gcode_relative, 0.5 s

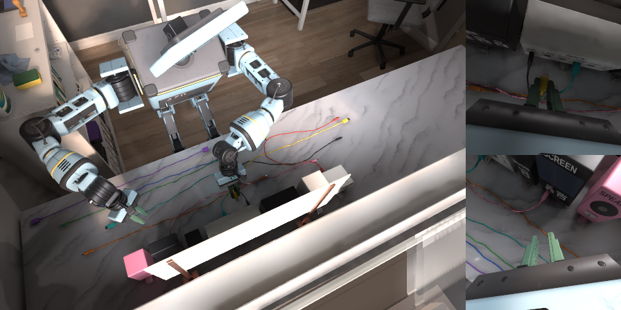R 575 -346 98, 29 30 -91, 72 -69 0, 20. L 621 6 63, 42 -1 -91, -1 -100 0, 14. Base. Camera 982 -166 1069, -45 21 -87, 42 91 0

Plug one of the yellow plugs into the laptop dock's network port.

T2 G91 G1 X10.9 Y0.3 Z-6.2 A-0.1 B0.1 C0.3 S0.0
